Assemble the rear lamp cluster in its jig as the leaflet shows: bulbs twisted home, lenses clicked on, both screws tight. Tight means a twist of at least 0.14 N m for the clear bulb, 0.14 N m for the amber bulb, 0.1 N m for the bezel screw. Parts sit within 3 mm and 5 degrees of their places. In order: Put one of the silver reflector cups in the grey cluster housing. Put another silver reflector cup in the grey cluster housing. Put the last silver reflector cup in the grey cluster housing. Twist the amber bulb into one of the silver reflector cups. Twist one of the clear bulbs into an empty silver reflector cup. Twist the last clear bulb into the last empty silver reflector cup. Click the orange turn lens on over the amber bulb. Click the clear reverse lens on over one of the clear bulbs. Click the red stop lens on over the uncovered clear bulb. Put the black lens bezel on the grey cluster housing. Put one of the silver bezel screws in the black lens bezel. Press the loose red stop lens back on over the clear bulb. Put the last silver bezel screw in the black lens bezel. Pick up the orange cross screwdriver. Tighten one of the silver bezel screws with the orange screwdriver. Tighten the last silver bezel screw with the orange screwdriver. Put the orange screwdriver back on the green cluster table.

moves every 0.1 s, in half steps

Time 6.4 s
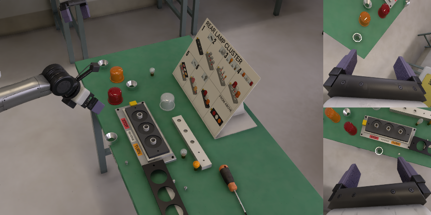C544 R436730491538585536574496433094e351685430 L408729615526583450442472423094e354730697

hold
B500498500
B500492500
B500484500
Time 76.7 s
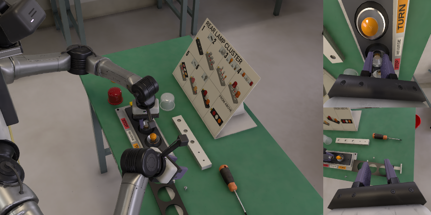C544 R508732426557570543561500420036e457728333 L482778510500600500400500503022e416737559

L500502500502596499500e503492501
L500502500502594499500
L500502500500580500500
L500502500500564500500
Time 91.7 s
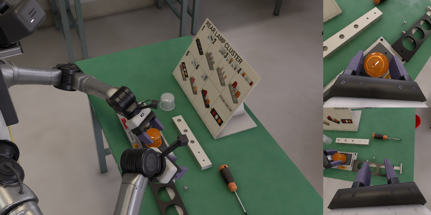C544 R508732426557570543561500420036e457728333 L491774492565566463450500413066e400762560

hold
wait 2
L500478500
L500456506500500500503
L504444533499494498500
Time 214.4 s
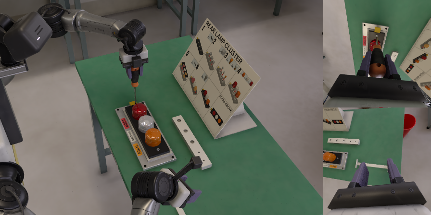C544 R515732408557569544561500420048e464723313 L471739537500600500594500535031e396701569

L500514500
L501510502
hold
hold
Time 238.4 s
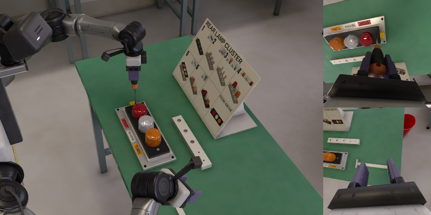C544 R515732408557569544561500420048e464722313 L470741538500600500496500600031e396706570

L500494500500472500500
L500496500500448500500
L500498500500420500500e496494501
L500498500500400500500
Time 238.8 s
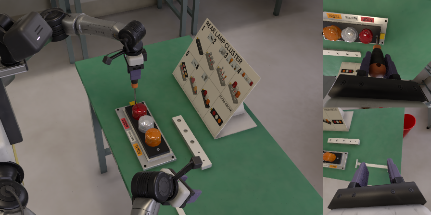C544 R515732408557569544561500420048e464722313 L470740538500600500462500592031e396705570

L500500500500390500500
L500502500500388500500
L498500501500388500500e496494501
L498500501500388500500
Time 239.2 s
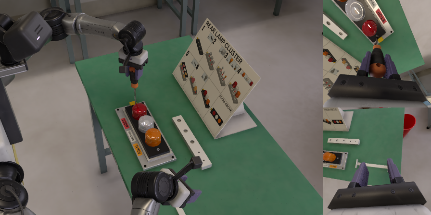C544 R515732408557569544561500420048e464722313 L470740538500600500407500536031e396705570

L500498500500388500500
L500498500500390500500
L499498498500388500500e496492501
L499500498500388500500
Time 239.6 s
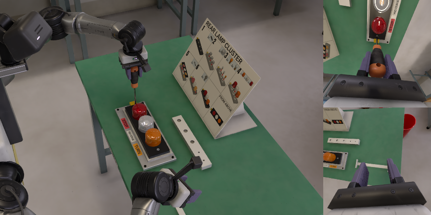C544 R515732408557569544561500420048e464722313 L470740538500600500410500457031e396704570

L500500500500388500500
L500500500500388500500
L502498499500388500500e501490497
L502500499500388500500
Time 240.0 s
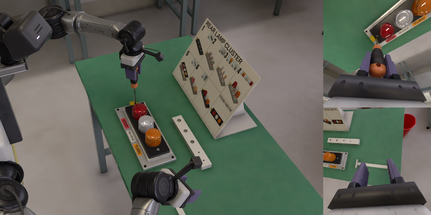C544 R515732408557569544561500420048e464722313 L470740538500600500470500405031e395702570

L500500500500388500500
L500498500500388500500
L502500499500388500500
L502500499500388500500
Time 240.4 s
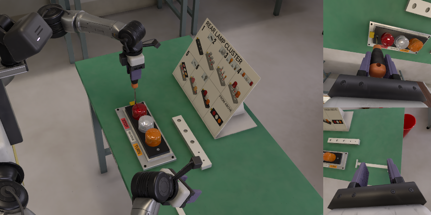C544 R515732408557569544561500420048e464723313 L470740538500600500549500413031e395702570

L500500500500388500500
L500500500500388500500e501486497
L501500502500388500500
L501498502500392500500
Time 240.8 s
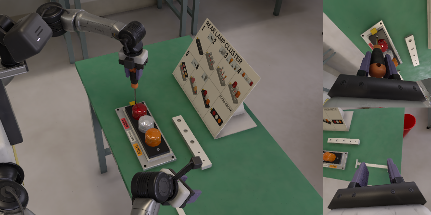C544 R515732408557569544561500420048e464723313 L470740538500600500597500476031e395700569

L500498500500408500500
L500498500500430500500
L500500500500454500500
L500500500500474500500
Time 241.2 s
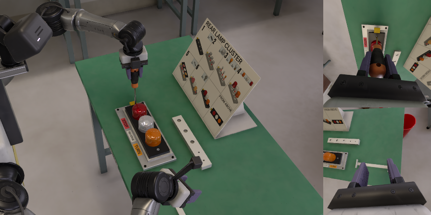C544 R515732408557569544561500420048e464723313 L470740538500600500596500529031e395699569

L500500500500488500500
L502498499500494500500
hold
hold
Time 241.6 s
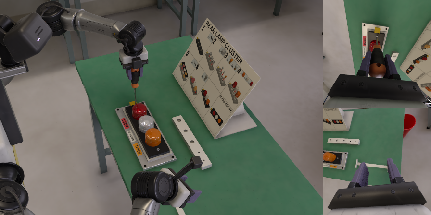C544 R515732408557569544561500420048e464723313 L471740538500600500594500535031e395699569

L500500500
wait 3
L498500501
hold
L498504501
L500508500500502500500
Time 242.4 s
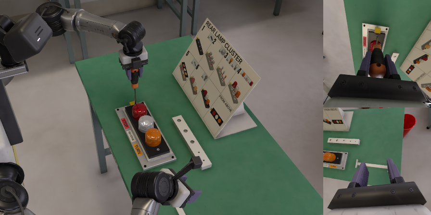C544 R515732408557569544561500420048e464723313 L470741538500600500594500535031e395700570

L500508500500514500500
L500506500500530500500
L500506500500542500500
L500506500500552500500
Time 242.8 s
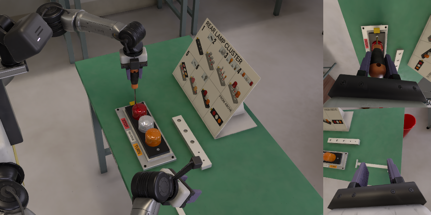C544 R515732408557569544561500420048e464723313 L470741538500600500599500512031e395700570

L499504498500564500500
L497504499500578500500
L498504501500594500500e498498501
L498504501500608500500
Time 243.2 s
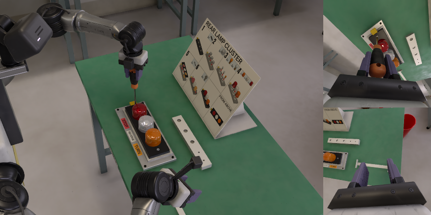C544 R515732408557569544561500420048e464723313 L470741538500600500589500454031e395701570

L498504501500614500500
L498504501502616499500
L498504501500616500500
L498504501500616500500
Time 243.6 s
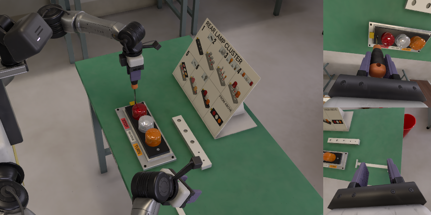C544 R515732408557569544561500420048e464723313 L470741538500600500524500403031e395702570

L498504501500616500500
L498504501500614500500e502500499
L498504501500616500500
L499504503500616500500
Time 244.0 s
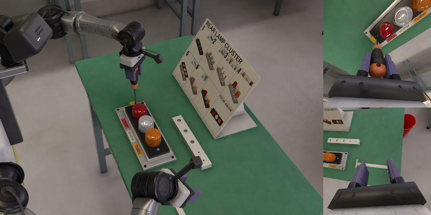C544 R515732408557569544561500420048e464723313 L470741538500600500444500417031e395703570

L498504501500616500500
L498504501502616499500
L500504500502616499500
L501504502501614502500e502500499
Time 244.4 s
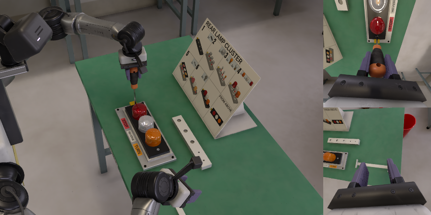C544 R515732408557569544561500420048e464723313 L470741538500600500401500487031e395704570

L501504502501614502500
L501504502500616500500
L501504502500616500500
L500504500500614500500
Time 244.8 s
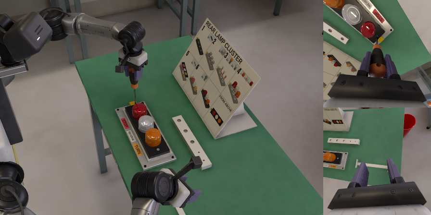C544 R515732408557569544561500420048e464722313 L470741538500600500424500565031e395705570

L500504500502614499500
L500504500502612499500e500500500
L500504500500596500500
L500502500500570500500
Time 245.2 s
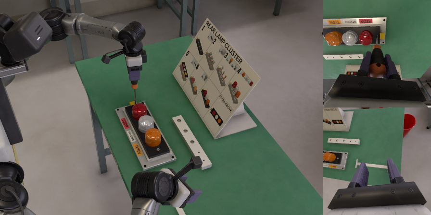C544 R515732408557569544561500420048e464722313 L470741538500600500488500599031e395705570

L500498500500536500500
L500494500500504500500
L500494500500472500500
L500496500501446502500
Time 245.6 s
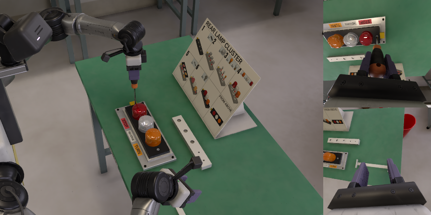C544 R515732408557569544561500420048e464723313 L470740538500600500484500599031e396705570

L500498500501420502500
L500498500500400500500
L498500501500390500500e496492501
L498500501500388500500
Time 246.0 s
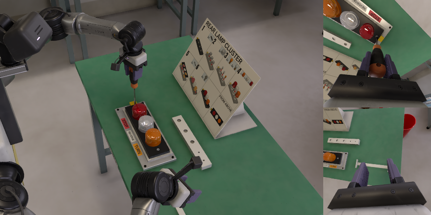C544 R515732408557569544561500420048e464722313 L470740538499600500422500563031e396705570

L500498500500388500500
L500498500502388499500
L500500500502388499500
L499500498500388500500
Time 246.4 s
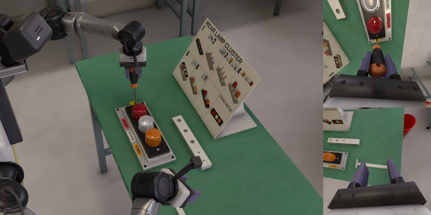C544 R515732408557569544561500420048e464722313 L470740538500600500401500486031e395704570

L500500500500388500500e496494501
L500500500500388500500
L500500500499388498500
L500500500499388498500e498494501
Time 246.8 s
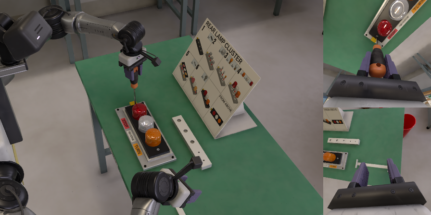C544 R515732408557569544561500420048e464722313 L470740538500600500443500418031e395703570

L500498500500388500500
L500498500500388500500
L501500497500388500500
L500500500500388500500e501488497
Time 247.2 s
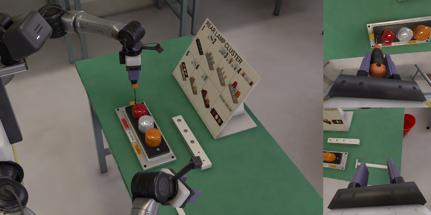C544 R515732408557569544561500420048e464722313 L470740538500600500521500402031e395702570

L500500500500388500500
L500498500500388500500
L502498499500388500500
L502498499500388500500
